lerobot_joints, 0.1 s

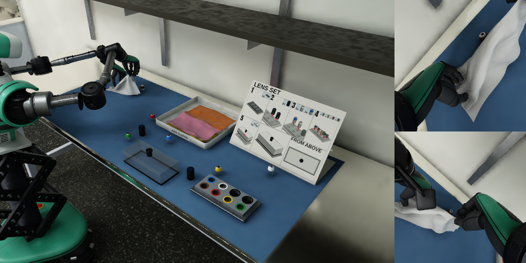R joints 102 42 -75 84 -111 68 -148, 668 -166 138, 10 6 -99, 98 18 11, 0, tips 16 39 125, 20 52 126, 4 51 126, -13 47 122, -28 49 109. L joints 91 1 -65 46 53 -77 32, 678 -18 20, -18 1 -98, -97 16 17, 34, tips 15 -23 125, 21 -71 125, 4 -72 125, -13 -71 122, -27 -74 109. Torso joints 207. Base. Camera -373 -1602 906, 62 56 -55, 67 -74 0
{"right_j1.pos": 101.6, "right_j2.pos": 42.4, "right_j3.pos": -74.9, "right_j4.pos": 83.5, "right_j5.pos": -111.0, "right_j6.pos": 67.9, "right_j7.pos": -147.6, "right_grip.pos": 0, "right_thumb_x.pos": 15.5, "right_thumb_y.pos": 39.1, "right_thumb_z.pos": 125.3, "right_index_x.pos": 20.4, "right_index_y.pos": 52.0, "right_index_z.pos": 125.9, "right_middle_x.pos": 3.8, "right_middle_y.pos": 50.6, "right_middle_z.pos": 126.4, "right_ring_x.pos": -12.5, "right_ring_y.pos": 46.8, "right_ring_z.pos": 121.7, "right_little_x.pos": -28.0, "right_little_y.pos": 48.6, "right_little_z.pos": 109.2, "left_j1.pos": 91.0, "left_j2.pos": 1.5, "left_j3.pos": -65.1, "left_j4.pos": 46.2, "left_j5.pos": 53.2, "left_j6.pos": -77.4, "left_j7.pos": 31.5, "left_grip.pos": 35, "left_thumb_x.pos": 14.9, "left_thumb_y.pos": -22.8, "left_thumb_z.pos": 124.7, "left_index_x.pos": 20.6, "left_index_y.pos": -70.9, "left_index_z.pos": 125.3, "left_middle_x.pos": 4.1, "left_middle_y.pos": -71.7, "left_middle_z.pos": 125.1, "left_ring_x.pos": -12.6, "left_ring_y.pos": -71.4, "left_ring_z.pos": 121.8, "left_little_x.pos": -27.5, "left_little_y.pos": -73.6, "left_little_z.pos": 109.4, "t1.pos": 207.4, "forward.pos": 0.0, "left.pos": 0.0, "turn_left.pos": 0.0}

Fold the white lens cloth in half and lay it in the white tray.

{"right_j1.pos": 101.7, "right_j2.pos": 42.3, "right_j3.pos": -74.9, "right_j4.pos": 83.3, "right_j5.pos": -111.0, "right_j6.pos": 67.9, "right_j7.pos": -147.6, "right_grip.pos": 0, "right_thumb_x.pos": 16.6, "right_thumb_y.pos": 60.7, "right_thumb_z.pos": 116.7, "right_index_x.pos": 19.7, "right_index_y.pos": 40.1, "right_index_z.pos": 121.1, "right_middle_x.pos": 4.2, "right_middle_y.pos": 44.3, "right_middle_z.pos": 122.7, "right_ring_x.pos": -12.5, "right_ring_y.pos": 46.8, "right_ring_z.pos": 121.7, "right_little_x.pos": -28.0, "right_little_y.pos": 48.5, "right_little_z.pos": 109.2, "left_j1.pos": 88.7, "left_j2.pos": 5.6, "left_j3.pos": -66.1, "left_j4.pos": 55.1, "left_j5.pos": 50.3, "left_j6.pos": -76.1, "left_j7.pos": 36.2, "left_grip.pos": 42, "left_thumb_x.pos": 15.0, "left_thumb_y.pos": -21.0, "left_thumb_z.pos": 124.7, "left_index_x.pos": 20.7, "left_index_y.pos": -76.4, "left_index_z.pos": 125.3, "left_middle_x.pos": 4.1, "left_middle_y.pos": -75.9, "left_middle_z.pos": 125.9, "left_ring_x.pos": -12.6, "left_ring_y.pos": -73.5, "left_ring_z.pos": 121.8, "left_little_x.pos": -27.4, "left_little_y.pos": -74.9, "left_little_z.pos": 109.4, "t1.pos": 207.2, "forward.pos": 0.0, "left.pos": 0.0, "turn_left.pos": 0.0}
